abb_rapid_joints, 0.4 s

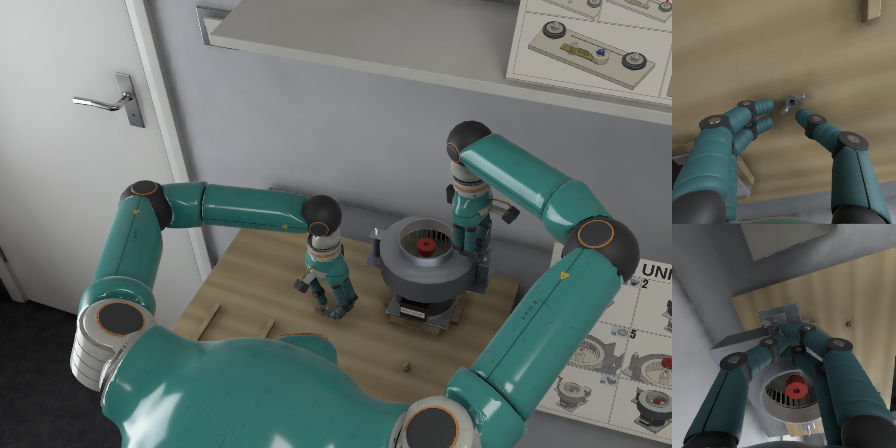R joints 110 51 -90 85 106 -88 -113, 511 -148 195, -1 -9 -100, -98 21 -1, 0, tips 0 -2 144, 12 5 145, -12 -4 143. L joints 82 48 -74 104 -98 84 144, 434 106 38, 0 0 -100, 33 95 0, 24, tips 0 22 146, 12 -20 147, -12 -20 147. Torso joints 478. Base. Camera -441 -353 1207, 64 32 -70, 39 -92 -6
T_ROB_R: MoveAbsJ [110.2,50.7,-89.5,84.9,105.9,-88.3,-112.7], vmax, fine, tool0;
T_ROB_R: g_MoveTo 0.0;
T_ROB_R: Set_thumb [0.0,-2.0,144.3];
T_ROB_R: Set_index [11.5,5.1,144.8];
T_ROB_R: Set_middle [-11.5,-3.7,143.2];
T_ROB_L: MoveAbsJ [81.6,47.6,-74.1,103.8,-97.8,83.8,144.0], vmax, fine, tool0;
T_ROB_L: g_MoveTo 24.3;
T_ROB_L: Set_thumb [0.0,21.6,145.9];
T_ROB_L: Set_index [11.5,-19.7,146.6];
T_ROB_L: Set_middle [-11.5,-19.8,146.6];
Set_torso [478.5];
Set_base [0.0,0.0,0.0];

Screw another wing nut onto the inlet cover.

T_ROB_R: MoveAbsJ [110.2,50.7,-89.5,84.8,105.9,-88.3,-112.7], vmax, fine, tool0;
T_ROB_R: g_MoveTo 0.1;
T_ROB_R: Set_thumb [0.0,15.0,135.1];
T_ROB_R: Set_index [11.5,-18.9,130.0];
T_ROB_R: Set_middle [-11.5,-15.1,136.4];
T_ROB_L: MoveAbsJ [81.2,47.5,-74.4,103.6,-98.3,83.4,144.0], vmax, fine, tool0;
T_ROB_L: g_MoveTo 18.8;
T_ROB_L: Set_thumb [0.0,16.6,145.9];
T_ROB_L: Set_index [11.5,-15.7,146.6];
T_ROB_L: Set_middle [-11.5,-15.8,146.6];
